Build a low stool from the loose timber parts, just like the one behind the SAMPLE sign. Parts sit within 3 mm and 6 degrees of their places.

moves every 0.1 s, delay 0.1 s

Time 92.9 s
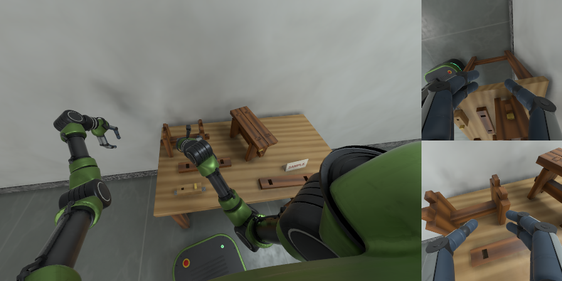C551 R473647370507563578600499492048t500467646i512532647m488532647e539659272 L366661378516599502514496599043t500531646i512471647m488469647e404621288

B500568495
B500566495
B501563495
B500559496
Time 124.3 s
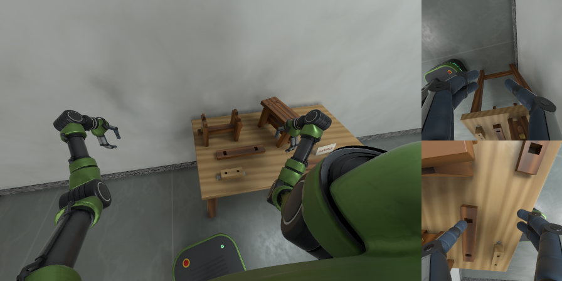C551 R601665376496600499538500408086t500448646i512551647m488551646e568649296 L366661378516599502514496599043t500531646i512471647m488469647e400621287

R573520467508510475500
R574523473507510474500
R575527481507510474500
R574531488506510474500
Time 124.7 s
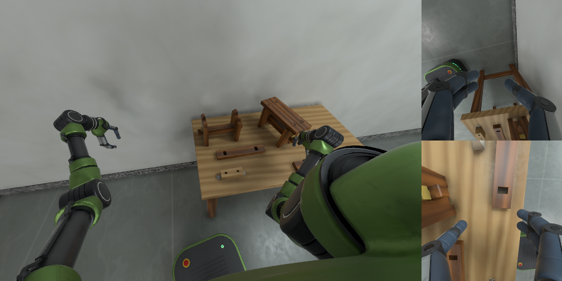C551 R627672365526596507527500404086t500448646i512551647m488551646e566655284 L366661378516599502514496599043t500531646i512471647m488469647e400621287

R567532494505509476500
R558530499504508478500
R545524502503507482500
R532518503503505487500
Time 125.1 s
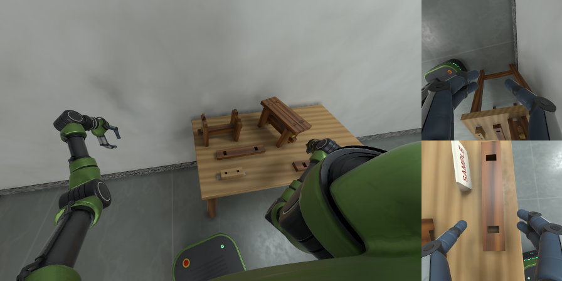C551 R648682363549587508517500401086t500448646i512551647m488551646e565655281 L366661378516599502514496599043t500531646i512471647m488469647e400621287

R518511503
R509506501501501496500
R503502500
hold
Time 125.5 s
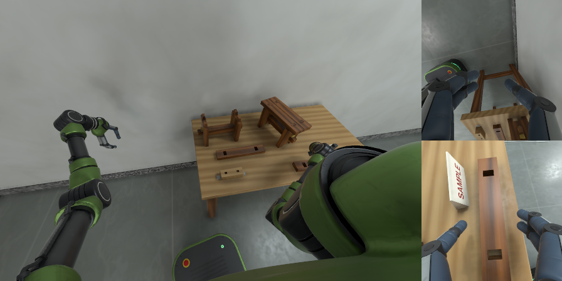C551 R654685364556582508513500401086t500448646i512551647m488551646e566655281 L366661378516599502514496599043t500531646i512471647m488469647e400621287

hold
hold
hold
R503504500t500504500i500497500m500495500
R507509501t500505500i500496500
